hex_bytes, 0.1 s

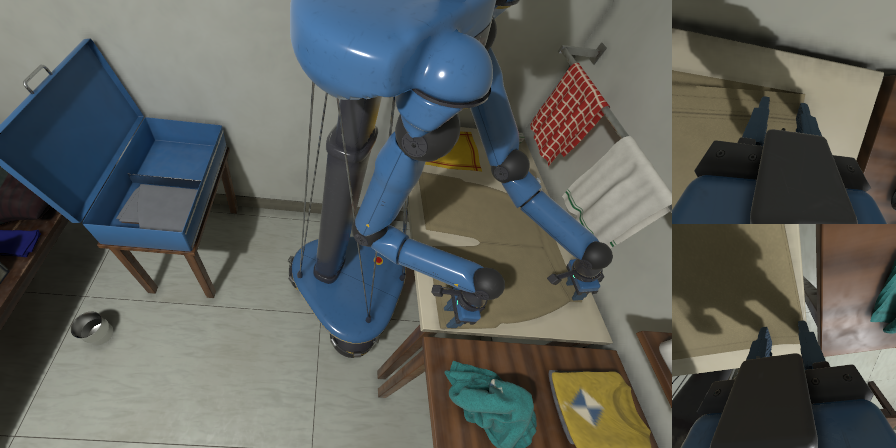R 428 908 342, 0 100 0, -4 0 -100, 40. L 854 904 442, 41 91 -2, -4 0 -100, 40. Base. Camera 1215, 8 81 58, 99 -10 0

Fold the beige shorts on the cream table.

7FE8028358008008009348057FF83D80080080092C800800800
